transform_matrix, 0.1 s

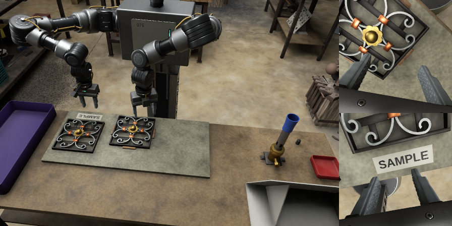R 377 -279 958, 0 0 -100, 6 -100 0, 51. L 432 15 1002, 1 0 -100, -47 88 -1, 77. Base. Camera 1251 243 1798, -72 -10 -68, -16 99 2
right matrix: 0.998 0.059 0.004 0.377 0.059 -0.998 -0.004 -0.279 0.004 0.004 -1.000 0.958; gripper: 0.051
left matrix: -0.885 -0.466 0.010 0.432 -0.466 0.885 -0.004 0.015 -0.007 -0.008 -1.000 1.002; gripper: 0.077
base: 0.000 0.000 0.000

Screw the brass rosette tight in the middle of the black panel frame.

right matrix: 0.998 0.060 0.004 0.377 0.060 -0.998 -0.005 -0.279 0.004 0.005 -1.000 0.957
left matrix: -0.885 -0.466 0.002 0.422 -0.466 0.885 -0.001 0.053 -0.001 -0.002 -1.000 1.022; gripper: 0.080
